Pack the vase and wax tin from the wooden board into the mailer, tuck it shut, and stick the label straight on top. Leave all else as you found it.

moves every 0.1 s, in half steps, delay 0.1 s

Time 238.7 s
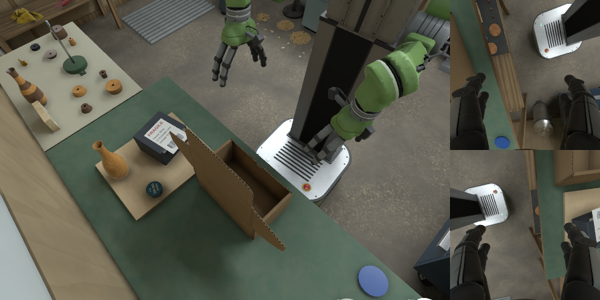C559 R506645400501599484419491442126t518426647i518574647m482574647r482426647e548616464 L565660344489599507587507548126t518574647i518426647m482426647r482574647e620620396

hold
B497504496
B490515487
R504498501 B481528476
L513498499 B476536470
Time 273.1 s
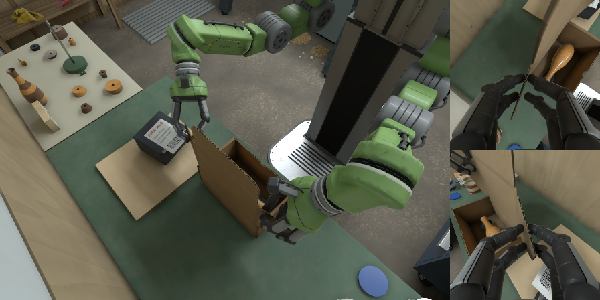C559 R474648345500556417400494496000t518492647i518509646m482512648r482496646e532642437 L519642291455589505519504598001t518511647i518493647m482483648r482506647e590628337

R535504499494542492500r500511494 L504502524517454505500t500489495i500512493m500519493r500490494
R535504495492540492500m500483493 L501502525517456507500m500515495
R534506491492540492500i500489495 L501502525516456511500m500512496
R534506489490540493500 L499502525517456513500m500511496
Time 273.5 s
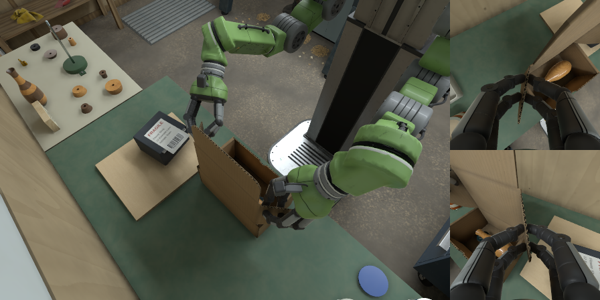C559 R480648345477553418404500527000t518494646i518508646m482510647r482496645e546647442 L520642295451587500484491598000t518508646i518494646m482488646r482503644e593631342

R532506488487538494500 L497504524516458517500
R530508488484536498500 L497504524512460518500
R526508489484532500500 L500506523509466519500
R524510490483526502500 L500506523507472521500
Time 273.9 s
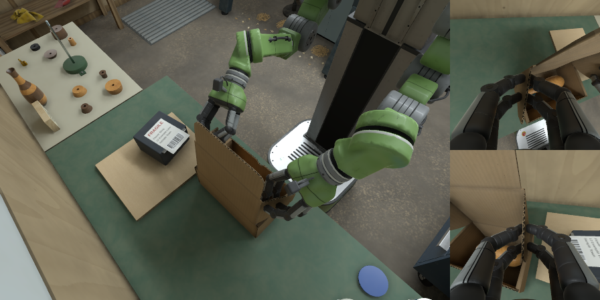C559 R486649343456547423415507553000t518494646i518508646m482509647r482495646e555651447 L520643299442581491456478587000t518508646i518494646m482489646r482504644e598638349

R520512495482518505500 L503508519499480520500m500509497r500490495
R516514500482512512500 L505512518492488521500
R515518506483504518500 L512516518486496521500
R512522508482498520500 L514518516482502520500
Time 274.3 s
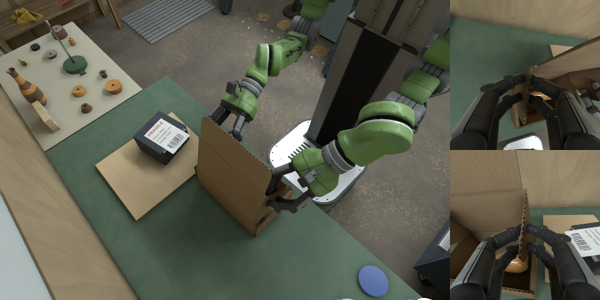C559 R489651343444534424422510562000t518494646i518508646m482509647r482494646e561656452 L521645303432571481448472581000t518508646i518494646m482489645r482504644e604647357

R510524509482496522500 L515520514480504519500
R508524508483496522500 L515524514478506519500
R506526508485496523500 L515526513479506517500
R506526508486496519500 L514526510482504514500i500512495m500506498
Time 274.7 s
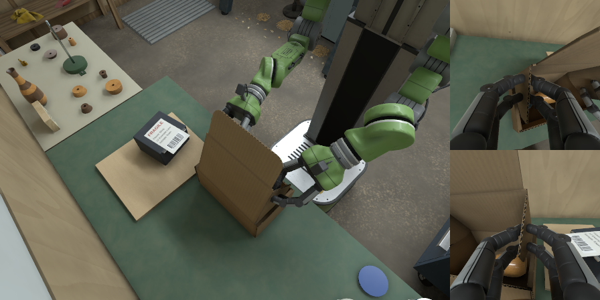C559 R491656345442513420419504559000t518494646i518508646m482508647r482494646e566663460 L524648306422556473455479586000t518508646i518493646m482491645r482506645e614661368

R503516503492498512500 L509516505487504509500
Lm500504499
hold
Rm500487494r500514493
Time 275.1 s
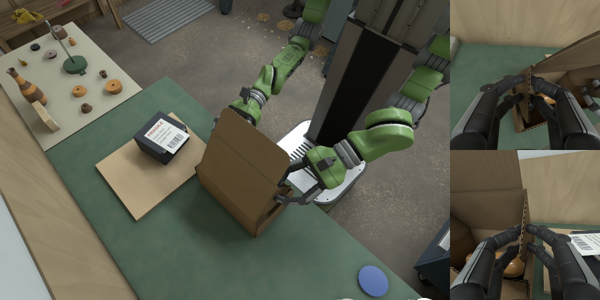C559 R492657346442507419419502558000t518494646i518508646m482508647r482494646e567665462 L525650306419551471456481588000t518508646i518493646m482491645r482507646e617664371

Lt500494497i500509496m500503499r500489495
Rt500508496i500490496m500488495r500513494 L502504501t500498499i500503499m500501500r500496499
Ri500491496r500512494 L505500504t500501500i500499500m500499500r500501500
Rt500507497m500489496 L510496509t500501500i500499500m500499500r500501500
Rr500512495 L517488513t500502500i500499500m500498500r500502500
Ri500492497 L531472515501510498500t500503500i500499500m500498500r500502500
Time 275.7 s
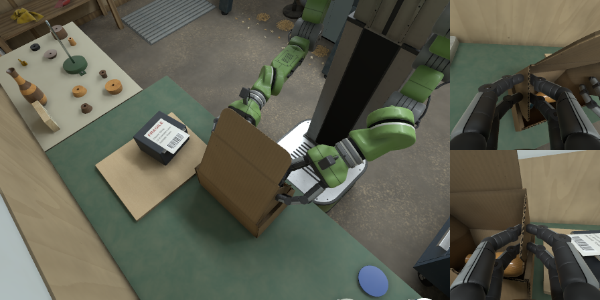C559 R491657345442507419419502558000t518494646i518509646m482509647r482494646e567665462 L526649307419551471456481588003t518509646i518490646m482489646r482508646e618664371

Rr500511495 L542456505501522498500t500506500i500494500m500494500r500507500
Rt500507497 L538452469501544498500t500511500i500488500m500488500r500513499
L527448431501564498500t500515500i500483500m500483501r500518500
L512442418500568500500t500518500i500481500m500480501r500519500
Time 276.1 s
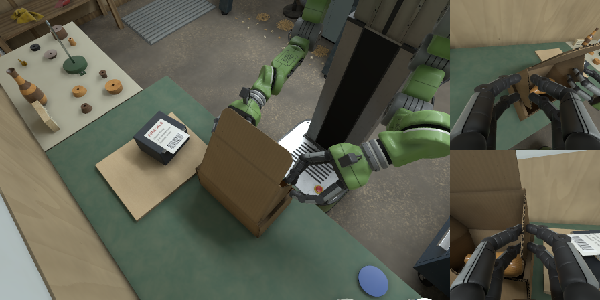C559 R492657345442507419419502558000t518494647i518509646m482509647r482495646e567665462 L533641305415552491478481596019t518518646i518483646m482482646r482517646e618659365

L500442425500560500500t500518500i500481500m500479500r500519500
L476438444499552498500t500518500i500481500m500480500r500518500
L444430462494546492500t500518500i500481500m500480500r500519500
L418432488487534486500t500518500i500481500m500481500r500519500
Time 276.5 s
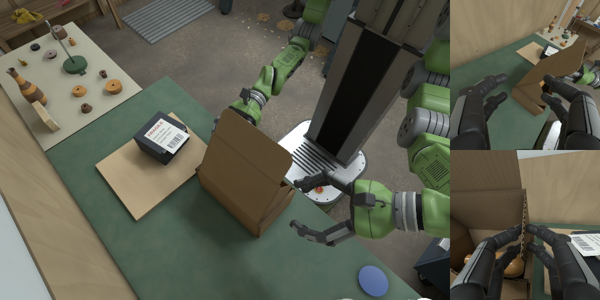C559 R492657345442507419419501558000t518494647i518509646m482509647r482495646e567665462 L529626290422555531525482595070t518543647i518458647m482455647r482543647e606630332

L405440515482522483500t500515500i500484500m500485500r500515500
L401454537480516482500t500509500m500493500
L402464554479514480500
L409476568481516480500r500502500
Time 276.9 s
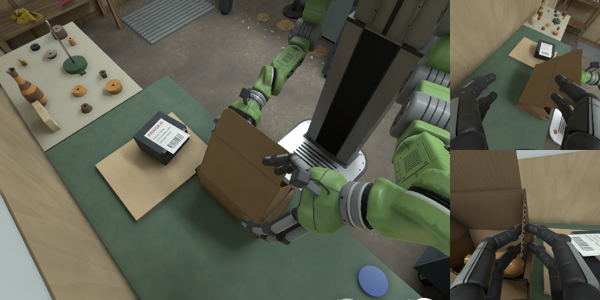C559 R491657345442507419419501558000t518494647i518509646m482509647r482495646e567665462 L511617294435567535538489592099t518558647i518443647m482442647r482557647e593614327

L414484578484522483500
L419490583486528484500
L425496589489534487500
L433502593491538489500
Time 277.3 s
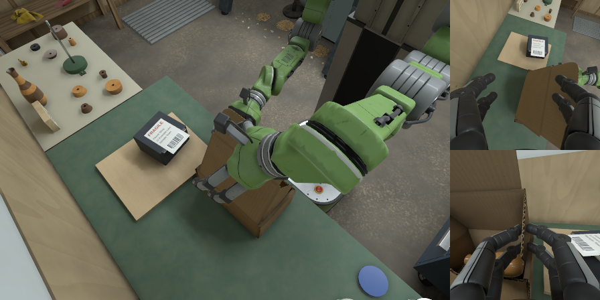C559 R491657345442507419419501558000t518494647i518509646m482509647r482495646e567665462 L492614313454580539557493582100t518558647i518442647m482442647r482558647e573597335

Re499502498 L440506596494540492500e439462533
L460510591495530496500
L486514579
L507520564500502500500
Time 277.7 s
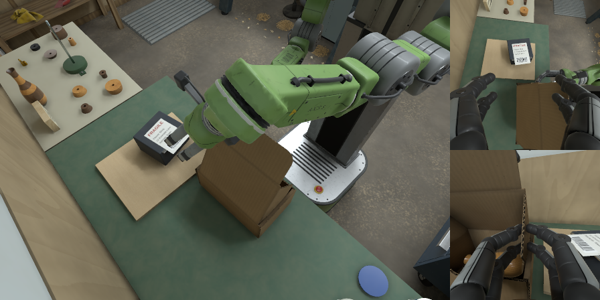C559 R491657345442507419419501558000t518494647i518508646m482509647r482494646e567665462 L483616330466583545573493568100t518558647i518442647m482442647r482558647e565592340

L519522545502500499500
L522524527505500495500
L520524518508500494500
L519526507508500494500e508518500
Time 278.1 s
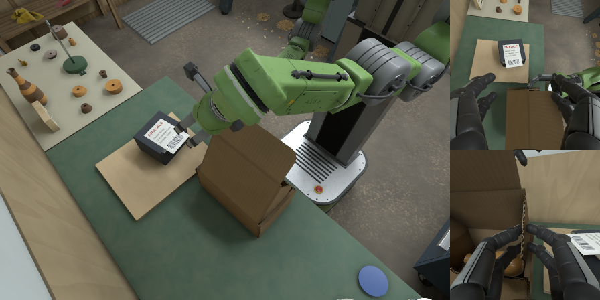C559 R492658345442507419419501558000t518494647i518508646m482509647r482494646e567665462 L487621339468582547573489568100t518558647i518442647m482442647r482556647e567600347

L523530498506500493500r500503500e508518494
L530534488507500491500e511514489
Ri500494498m500490496r500512494 L538534475509500490500r500504500e511510482
L543538466509502490500r500505499
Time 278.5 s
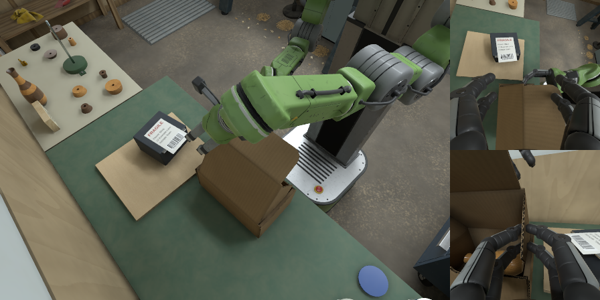C559 R492658345442507419419501558000t518494647i518508646m482509647r482494647e567665462 L491627338472581551572482567100t518558647i518442647m482442647r482556647e569602346

R500494500 L544542460510502488500
L541544457512500487500e507504467
L537542456512500487500e502508463
Re499500498 L529544462513500485500e496496463
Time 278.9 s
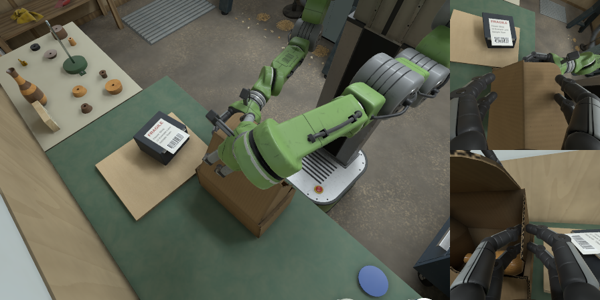C559 R492658345442507419419501558000t518494647i518508646m482509647r482494647e567665462 L500635329480579558570470565100t518558647i518442647m482442647r482562646e572603340

Re499502498 L523544471515500483500r500497501e487486465
L514538481512500487500r500495502e485496471
L505528489r500493502
L502520494r500491502
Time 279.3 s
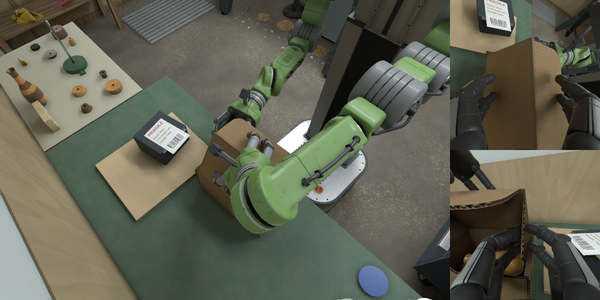C559 R491658345442507419419501558000t518494647i518508646m482509647r482494647e567666462 L504643324488574566566455561100t518558647i518442647m482442647r482565645e570601333

Rr500513494 L499516496r500489502
L499510498r500488502
Lr500488502
Lr500488502
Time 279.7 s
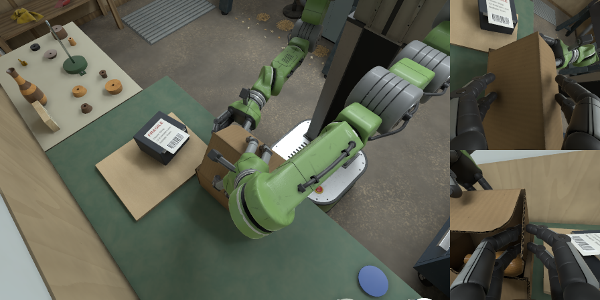C559 R491658345442507419419501558000t518494647i518508646m482509647r482495647e567666462 L503646323488574566566456561100t518558647i518442647m482442647r482562646e569603332

Lr500488502
hold
Lr500489501
Lr500489501
